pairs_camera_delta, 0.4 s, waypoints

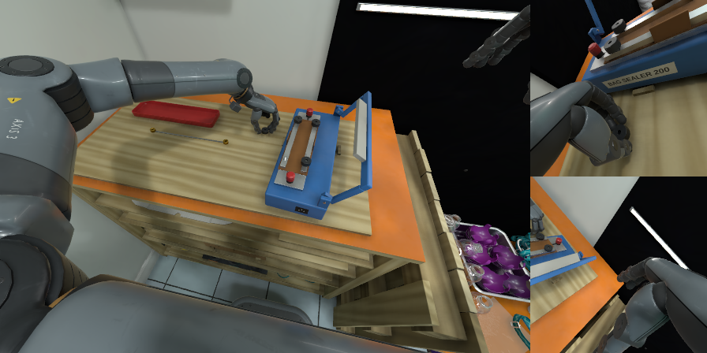R 389 -166 328, 0 61 80, -7 -79 60, 96, tips 17 -13 122, 29 106 123, 6 107 125, -18 107 121. L 0 -163 691, 0 60 80, -96 23 -17, 24, tips 17 -26 124, 25 -67 125, 6 -66 124, -14 -43 56. Base. Camera 482, 0 -60 -80

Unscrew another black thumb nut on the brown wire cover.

R: position x=+0 y=+0 z=+0 thumb thumb_x=+0 thumb_y=+0 thumb_z=+0 index index_x=+0 index_y=+0 index_z=+0 middle middle_x=+0 middle_y=+0 middle_z=+0 ring ring_x=+0 ring_y=+0 ring_z=+0 | L: position x=+0 y=-2 z=-2 grip=+6 thumb thumb_x=+0 thumb_y=+2 thumb_z=+0 index index_x=+0 index_y=-4 index_z=+0 middle middle_x=+0 middle_y=-4 middle_z=+0 ring ring_x=+0 ring_y=+2 ring_z=+9 | base forward=+0 left=+0 turn_left=+0.0
